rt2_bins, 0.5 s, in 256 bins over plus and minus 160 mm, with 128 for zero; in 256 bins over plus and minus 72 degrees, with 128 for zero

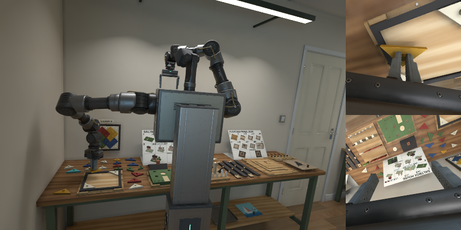R 381 66 1452, 0 0 -100, 0 100 0, 110. L 277 543 884, 0 0 -100, -41 -91 0, 10. Base. Camera -904 260 1434, 97 -18 -14, -17 -98 8

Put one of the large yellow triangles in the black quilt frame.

0 128 128 128 128 128 128 0 143 57 118 128 128 95 254 128 128 128
